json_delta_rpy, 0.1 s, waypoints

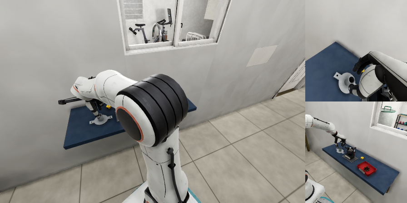R 647 36 81, 1 -1 -100, 95 -32 1, 49, tips 21 31 176, 33 102 178, 9 102 178, -14 57 94, -30 55 85. Base. Camera 8 103 613, 60 -48 -64, -63 -78 0

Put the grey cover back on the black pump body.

{"arm": {"position": {"x": -0.2, "y": -0.9, "z": -19.2}, "rotation": {"roll": 0.0, "pitch": 0.0, "yaw": -0.1}, "thumb": {"thumb_x": -0.1, "thumb_y": 0.2, "thumb_z": 0.4}, "index": {"index_x": 0.0, "index_y": 0.1, "index_z": 0.0}, "middle": {"middle_x": 0.0, "middle_y": 0.1, "middle_z": 0.0}, "ring": {"ring_x": -0.1, "ring_y": -0.1, "ring_z": -0.7}, "little": {"little_x": -0.5, "little_y": 1.0, "little_z": -0.7}}, "base": {"forward": -0.3, "left": 0.1, "turn_left": 0.0}}
